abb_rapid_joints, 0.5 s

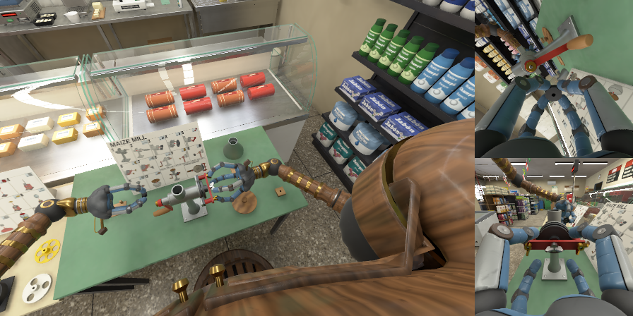R joints 93 41 -123 104 130 -60 34, 457 -48 190, 0 100 0, 71 0 -71, 88, tips 0 -53 179, 53 0 179, 0 54 179, -54 0 178. L joints 86 63 -115 97 -43 63 91, 520 254 182, 2 -95 -32, -24 31 -92, 29, tips 0 22 178, 23 0 178, 0 -26 178, -26 0 178. Torso joints 468. Base. Camera 102 -23 901, 53 -19 -82, -34 -94 0
T_ROB_R: MoveAbsJ [93.2,40.9,-122.9,103.8,129.7,-59.7,33.9], vmax, fine, tool0;
T_ROB_R: g_MoveTo 87.9;
T_ROB_R: Set_thumb [0.0,-53.5,178.7];
T_ROB_R: Set_index [53.4,-0.1,178.8];
T_ROB_R: Set_middle [0.2,54.0,178.6];
T_ROB_R: Set_ring [-53.9,-0.3,178.3];
T_ROB_L: MoveAbsJ [86.4,63.2,-115.1,96.7,-43.3,63.1,91.2], vmax, fine, tool0;
T_ROB_L: g_MoveTo 28.9;
T_ROB_L: Set_thumb [0.0,22.5,177.9];
T_ROB_L: Set_index [22.6,-0.2,178.0];
T_ROB_L: Set_middle [0.1,-26.1,177.8];
T_ROB_L: Set_ring [-25.8,0.0,177.8];
Set_torso [467.7];
Set_base [0.0,0.0,0.0];

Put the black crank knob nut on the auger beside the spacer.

T_ROB_R: MoveAbsJ [90.8,38.8,-123.5,104.8,127.3,-55.6,35.6], vmax, fine, tool0;
T_ROB_R: g_MoveTo 86.8;
T_ROB_R: Set_thumb [0.0,-52.0,178.7];
T_ROB_R: Set_index [52.0,-0.1,178.8];
T_ROB_R: Set_middle [0.2,53.1,178.6];
T_ROB_R: Set_ring [-52.9,-0.3,178.3];
T_ROB_L: MoveAbsJ [87.7,65.9,-125.3,95.9,-24.9,64.9,124.5], vmax, fine, tool0;
T_ROB_L: g_MoveTo 14.0;
T_ROB_L: Set_thumb [0.0,5.3,168.1];
T_ROB_L: Set_index [-3.2,0.6,162.6];
T_ROB_L: Set_middle [-0.7,1.0,161.8];
T_ROB_L: Set_ring [1.2,-2.0,161.9];
Set_base [0.0,-0.1,0.0];
